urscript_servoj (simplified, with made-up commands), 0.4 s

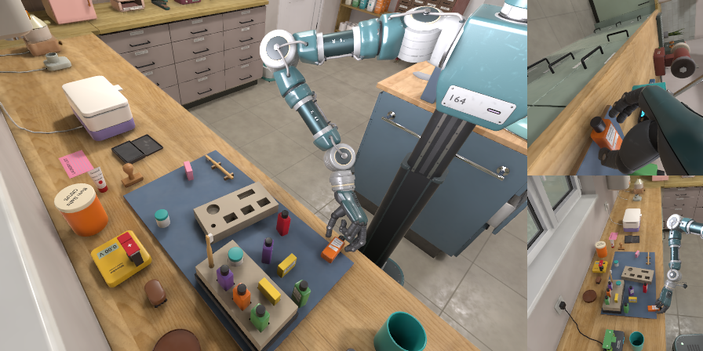R joints 68 60 -123 123 -17 -26 33, 390 -99 42, 57 -3 -82, 5 100 0, 46, tips 15 17 124, 24 77 126, 6 77 125, -10 40 66, -22 39 59. Torso joints 857. Camera 880 -25 696, -59 -41 -70, -61 79 6
servoj([1.1927, 1.0401, -2.1522, 2.1499, -0.2989, -0.4475, 0.5750])
rq_move(134)
set_thumb([0.015, 0.017, 0.124])
set_index([0.024, 0.077, 0.126])
set_middle([0.006, 0.077, 0.125])
set_ring([-0.010, 0.040, 0.066])
set_little([-0.022, 0.039, 0.059])
set_torso([0.857])

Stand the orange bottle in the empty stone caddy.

servoj([1.1522, 1.0250, -2.1253, 2.1085, -0.3287, -0.4312, 0.5932])
set_thumb([0.015, 0.016, 0.124])
set_middle([0.007, 0.077, 0.126])
set_ring([-0.010, 0.040, 0.065])
set_little([-0.021, 0.039, 0.059])
